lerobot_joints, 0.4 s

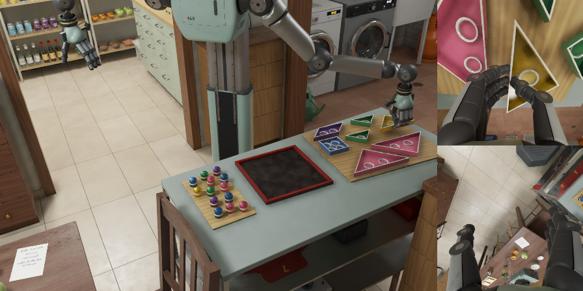R joints -29 135 26 108 -66 33 46, 490 -376 1253, 0 0 -100, 0 100 0, 126, tips 0 -75 145, 23 74 147, 0 74 147, -23 74 147. L joints -12 36 108 50 -22 -87 -40, -53 815 887, 0 1 -100, -74 -68 -1, 0, tips 0 7 144, 23 -7 146, 0 -7 146, -23 -7 146. Torso joints 907. Base. Camera 1673 758 1817, -76 -36 -54, -39 92 -6
{"right_j1.pos": -28.8, "right_j2.pos": 134.8, "right_j3.pos": 25.9, "right_j4.pos": 107.7, "right_j5.pos": -66.1, "right_j6.pos": 32.7, "right_j7.pos": 46.2, "right_grip.pos": 100, "right_thumb_x.pos": 0.0, "right_thumb_y.pos": -75.3, "right_thumb_z.pos": 145.1, "right_index_x.pos": 23.0, "right_index_y.pos": 73.6, "right_index_z.pos": 146.7, "right_middle_x.pos": 0.0, "right_middle_y.pos": 73.6, "right_middle_z.pos": 146.7, "right_ring_x.pos": -23.0, "right_ring_y.pos": 73.6, "right_ring_z.pos": 146.7, "left_j1.pos": -11.8, "left_j2.pos": 35.8, "left_j3.pos": 108.1, "left_j4.pos": 50.4, "left_j5.pos": -22.2, "left_j6.pos": -86.9, "left_j7.pos": -39.8, "left_grip.pos": 0, "left_thumb_x.pos": 0.0, "left_thumb_y.pos": 7.4, "left_thumb_z.pos": 144.1, "left_index_x.pos": 23.0, "left_index_y.pos": -7.1, "left_index_z.pos": 145.9, "left_middle_x.pos": 0.0, "left_middle_y.pos": -7.1, "left_middle_z.pos": 145.9, "left_ring_x.pos": -23.0, "left_ring_y.pos": -7.2, "left_ring_z.pos": 146.0, "t1.pos": 906.7, "forward.pos": 0.0, "left.pos": 0.0, "turn_left.pos": 0.0}

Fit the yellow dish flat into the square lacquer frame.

{"right_j1.pos": -28.8, "right_j2.pos": 134.8, "right_j3.pos": 25.9, "right_j4.pos": 107.6, "right_j5.pos": -66.1, "right_j6.pos": 32.7, "right_j7.pos": 46.2, "right_grip.pos": 100, "right_thumb_x.pos": 0.0, "right_thumb_y.pos": -75.3, "right_thumb_z.pos": 145.1, "right_index_x.pos": 23.0, "right_index_y.pos": 73.6, "right_index_z.pos": 146.8, "right_middle_x.pos": 0.0, "right_middle_y.pos": 73.6, "right_middle_z.pos": 146.8, "right_ring_x.pos": -23.0, "right_ring_y.pos": 73.6, "right_ring_z.pos": 146.8, "left_j1.pos": -11.7, "left_j2.pos": 36.0, "left_j3.pos": 108.4, "left_j4.pos": 51.1, "left_j5.pos": -22.4, "left_j6.pos": -87.9, "left_j7.pos": -39.8, "left_grip.pos": 0, "left_thumb_x.pos": 0.0, "left_thumb_y.pos": -19.8, "left_thumb_z.pos": 126.0, "left_index_x.pos": 23.0, "left_index_y.pos": 7.9, "left_index_z.pos": 139.0, "left_middle_x.pos": 0.0, "left_middle_y.pos": 7.9, "left_middle_z.pos": 139.0, "left_ring_x.pos": -23.0, "left_ring_y.pos": 7.1, "left_ring_z.pos": 138.9, "t1.pos": 906.7, "forward.pos": 0.0, "left.pos": -0.1, "turn_left.pos": 0.0}
